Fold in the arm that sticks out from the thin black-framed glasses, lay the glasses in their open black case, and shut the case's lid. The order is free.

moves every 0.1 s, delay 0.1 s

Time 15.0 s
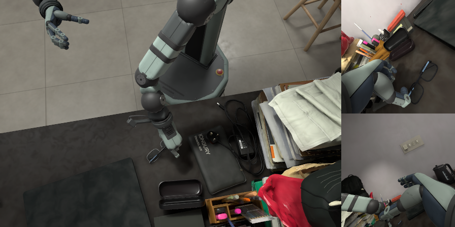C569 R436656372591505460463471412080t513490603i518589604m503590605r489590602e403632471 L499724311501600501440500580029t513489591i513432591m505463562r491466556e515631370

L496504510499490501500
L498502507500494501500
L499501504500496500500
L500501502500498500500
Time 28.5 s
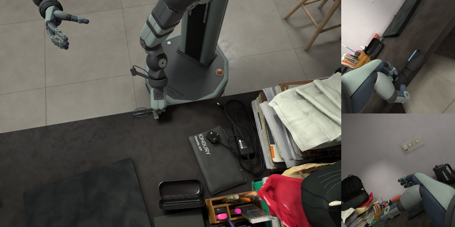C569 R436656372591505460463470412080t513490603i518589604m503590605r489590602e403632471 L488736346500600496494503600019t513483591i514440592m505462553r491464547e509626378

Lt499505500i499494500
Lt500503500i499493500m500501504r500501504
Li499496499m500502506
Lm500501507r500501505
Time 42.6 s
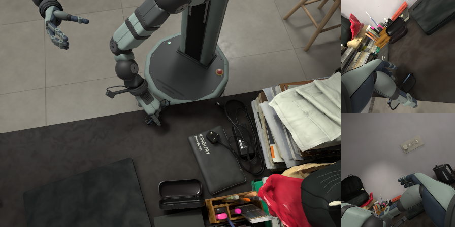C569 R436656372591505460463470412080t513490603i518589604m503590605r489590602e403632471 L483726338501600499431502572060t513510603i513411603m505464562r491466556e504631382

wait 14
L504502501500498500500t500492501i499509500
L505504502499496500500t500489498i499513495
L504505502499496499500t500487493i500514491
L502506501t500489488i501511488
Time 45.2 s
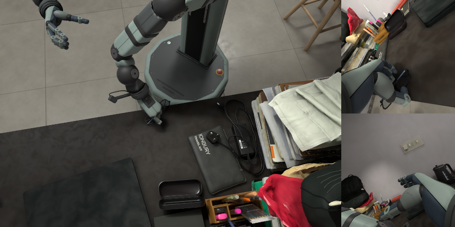C569 R436656372591505460463470412080t513490603i518589604m503590605r489590602e403632471 L484734338502600498428503569027t513488591i513434591m505464562r492466555e502638382

L502505500
L502504500
hold
L501501501
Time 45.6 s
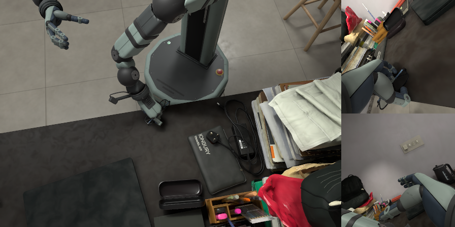C569 R436656372591505460463470412080t513490603i518589604m503590605r489590602e403632471 L484736338502600498428503569027t513488590i513433592m505464563r492466556e502640381

hold
Lt501500501
Lt501499501i500502500
Lt501496500i501505500
hold
Lt501496500i501505500
Li501505500
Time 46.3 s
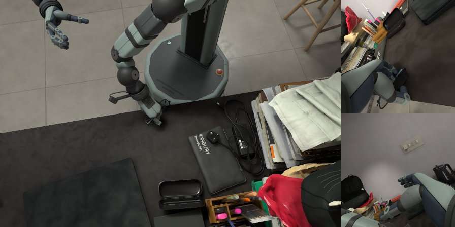C569 R436656372591505460463470412080t513490603i518589604m503590605r489590602e403632471 L484736338502600498428503569022t513485590i514437592m505464563r492466556e501640381

L502500500i500505500
Lt500498500i500505500
Lt500501500i500501499
Lt500498500i501503499m500500499r500500499
Lt500497499i501503498m500500497r500500497
Lt500496499i500504499
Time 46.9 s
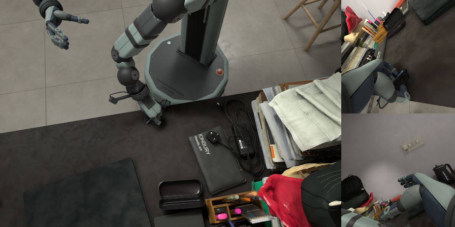C569 R436656372591505460463470412080t513490603i518589604m503590605r489590602e403632471 L484736338502600498428503569018t514484590i514442591m505464562r492466555e501640381

Lt500496499i500505499m500500497
Lt500496499i501507498m500500497r500500498
Lt500495499r500500498
hold
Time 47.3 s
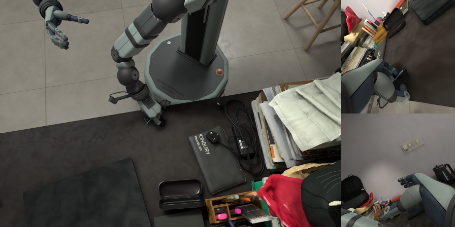C569 R436656372591505460463470412080t513490603i518589604m503590605r489590602e403632471 L484736338502600498428503569018t514483591i514441592m505463558r492466552e501640381

Lt500495498m500500497r500500498
L504501500500497501500
L505501499500494501500
L508501498500489500500m500499498r500499498
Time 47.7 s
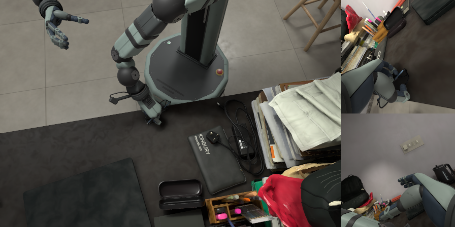C569 R436656372591505460463470412080t513490603i518589604m503590605r489590602e403632471 L484736338501600498426503567018t514483591i514441592m505463555r492466550e502640381

L510501497500485500500
L512501497500482500500
L513501496500480500500
L514501497501480500500m500500499r500499499
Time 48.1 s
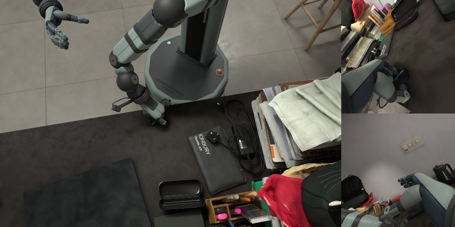C569 R436656372591505460463470412080t513490603i518589604m503590605r489590602e403632471 L488736336502600498412503547018t514483591i514441592m505462553r492465548e502645380

L514501499501480500500
L514501500500479500500
L514501501500479500500e498512501
L513501502500480500500e498508502
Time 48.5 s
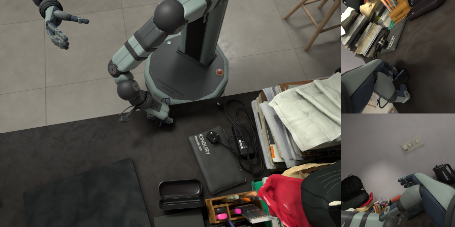C569 R436656372591505460463470412080t513490603i518589604m503590605r489590602e403632471 L492736336503600499403503523018t514483591i514441592m505462553r492464547e502649379

L513501503500482500500
L511501504500484500500
L510501503500487500500
L508501503500490500500e500501497
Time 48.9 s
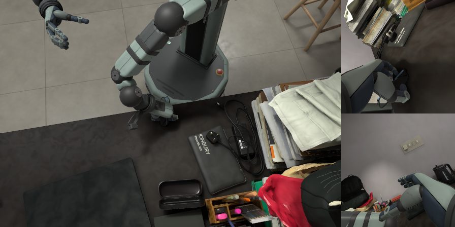C569 R436656372591505460463470412080t513490603i518589604m503590605r489590602e403632472 L496736337503600500400503499018t514483591i514441592m505462553r492464547e502651379

L506501503500493501500
hold
hold
hold
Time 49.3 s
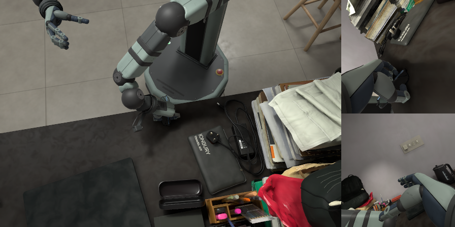C569 R436656372591505460463470412080t513490603i518589604m503590605r489590602e403632471 L498736337502600500400502491018t514483591i514441592m505462553r492464547e503650378

L502499501
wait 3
Lt499497499i500504499
L502500501t500499500i500501500
Lt500501500i500499500
hold
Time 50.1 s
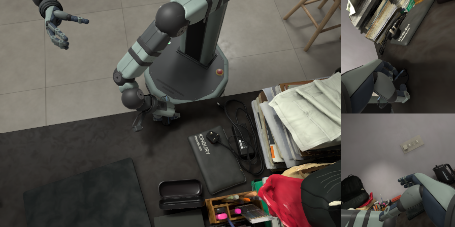C569 R436656372591505460463470412080t513490603i518589604m503590605r489590602e403632471 L498736337502600500400502491018t514483591i514441592m505462553r492464547e503650378

Lt500502500i500498500
Lt500502500i500498500
Lt499505500i500496500
Lt499507500i499494500m500501504r500501503
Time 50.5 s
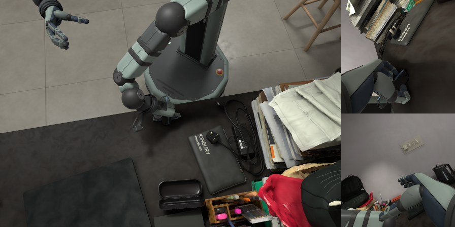C569 R436656372591505460463470412080t513490603i518589604m503590605r489590602e403632471 L498736337502600500400502491021t514484591i514439592m505462553r492464547e503650378

Lt499507499m500500505r500501504
Lt499505499m500500505r500501505
L502499501m500500505r500501505
L502498501m500500504r500501504
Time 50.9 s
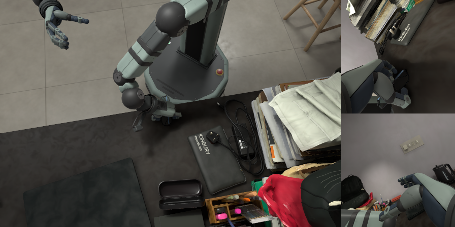C569 R436656372591505460463470412080t513490603i518589604m503590605r489590602e403632471 L498736337502600500400502491030t512490591i513433592m505463558r492466552e503650378

L502493502t500501499m500500504
L502484505t501498500m500500502
L501479510t501497500
L500481517
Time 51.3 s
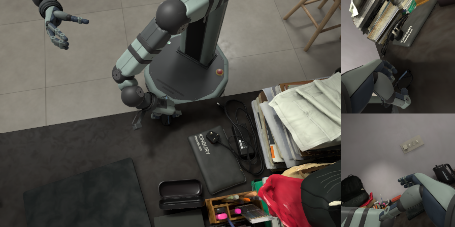C569 R436656372591505460463471412080t513490603i518589604m503590605r489590602e403632471 L498732338502600500400502491029t513490591i513433592m505463562r492466555e504647377

L500486523500501500500e502476503
L499491528e504477503
L498495530500501501500
L499498526
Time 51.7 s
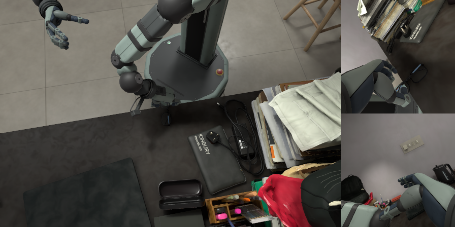C569 R436656372591505460463470412080t513490603i518589604m503590605r489590602e403632471 L497727348502600500400502492027t513488591i513433592m505463562r492466555e505636378

L500498517
L501499508501501500500
hold
L501500501
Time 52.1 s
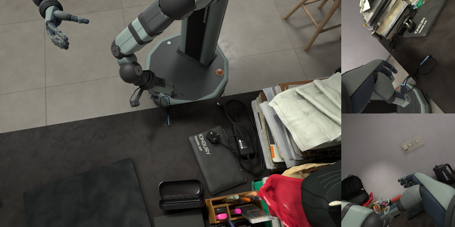C569 R436656372591505460463470412080t513490603i518589604m503590605r489590602e403632471 L496726354501600500400501494027t513488591i513433592m505463562r492466555e507633378

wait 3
Lt500500502i500498503m500500503r500500501
Lt501505508i500492509m499499514r500501509
Lt501513512i502484512m498484533r499497527
Lt499519510i503483509m498457539r498471544
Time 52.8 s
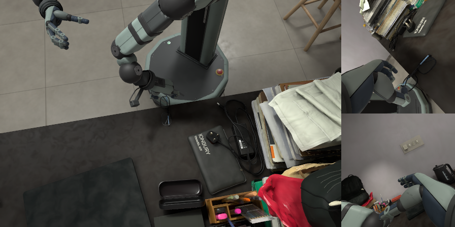C569 R436656372591505460463470412080t513490603i518589604m503590605r489590602e403632471 L496726354501600500400501494033t514491596i513427599m505464571r492468561e506633378

Lt500516505i504487503m499454528r498447537
Li503495500m500463510r499449518
Lt500504499m500482500
Lr500488498
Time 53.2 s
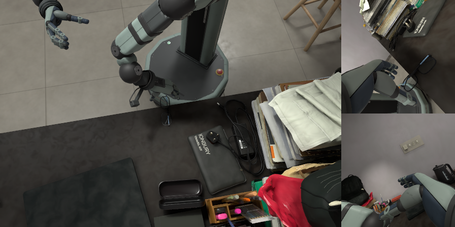C569 R436656372591505460463470412080t513490603i518589604m503590605r489590602e403632471 L496726354501600500400501494080t513509604i517411604m503418607r490422604e507633378

Lt499496501i500501500m500499499r500499499
L500501501t499492501i500504501m500504500r500505500
L499502501500499500500t500489501i500507501m500508500r500509500
L500504501t500489500i500509500m500510500r500510500
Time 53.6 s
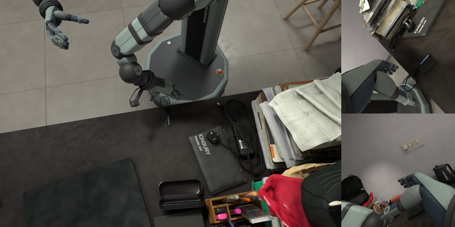C569 R436656372591505460463470412080t513490603i518589604m503590605r489590602e403632471 L496726354501600500400501494078t513504604i517414605m503414605r490416602e506634378

L501505500t500490500i500510500m500511500r500511500
L502506500t500495500i500510500m500510500r500505500
L502505500t500496500i500505500m500505500r500505500
L502506500t500497500i500501500m500500499
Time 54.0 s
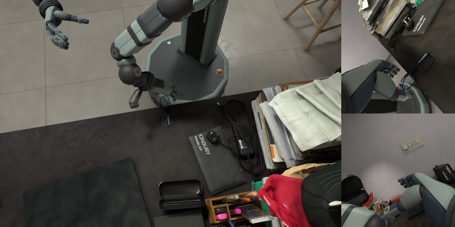C569 R436656372591505460463470412080t513490603i518589604m503590605r489590602e403632471 L495729354502600500400502493055t513494605i517427605m503427605r490426602e506635378

L501506500t500492500i500502500m500500499
L501507501t499500500i500501500m500501500
L501506501t500497500i500503500m500502500
L502506501t500503500i500501500m500502501
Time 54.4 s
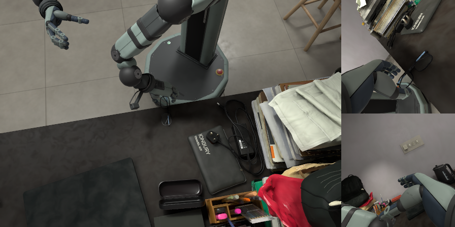C569 R436656372591505460463470412080t513490603i518589604m503590605r489590602e403632471 L495732354502600500400502493049t513490605i517428605m503427605r490429602e505638378

L502505500
L502504500
L501502500
L501501501
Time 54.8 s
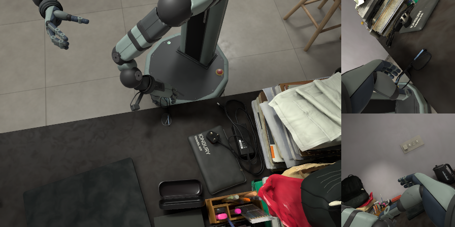C569 R436656372591505460463470412080t513490603i518589604m503590605r489590602e403632471 L495733354502600500400502493050t513491605i517429605m503429606r490429602e505639378

hold
hold
hold
L502499501500501499500t500497500i500503500m500503500r500503500
L503499501500501498500t500495500i500505500m500505500r500505500
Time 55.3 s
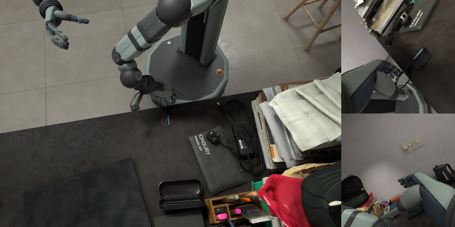C569 R436656372591505460463470412080t513490603i518589604m503590605r489590602e403632471 L495734354502600500400502493050t513492605i517429605m503429606r490429602e505639378

Lm500505500r500505500
Lt500496500i500505500m500506500r500505500
Lt500496500i500505500m500506500r500505500
Lt500496500i500505500m500506500r500505500
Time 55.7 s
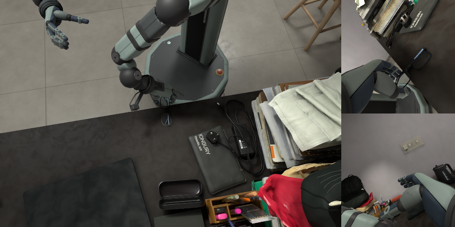C569 R436656372591505460463470412080t513490603i518589604m503590605r489590602e403632471 L496734354503600500400503494038t513487605i517435605m503436606r490435602e504640379

Lt500496500i501505500m500506500r500505500
Lt500496500i501505500m500506500r500505500
Lt500501500i500505500m500504500r500505500
Lt500496499i500501499m500501499r500506500
